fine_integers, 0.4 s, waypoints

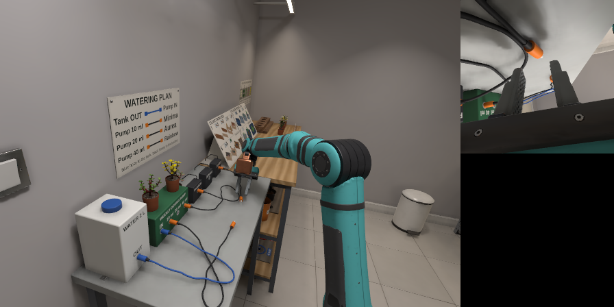R 334 -550 893, 21 67 -71, -95 30 0, 32. Camera 435 368 1420, -4 -93 -35, -100 2 6
33386,-54986,89310,-14478,19780,5968,3231

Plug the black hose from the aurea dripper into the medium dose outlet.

33298,-55065,86972,-14701,19733,6013,3231
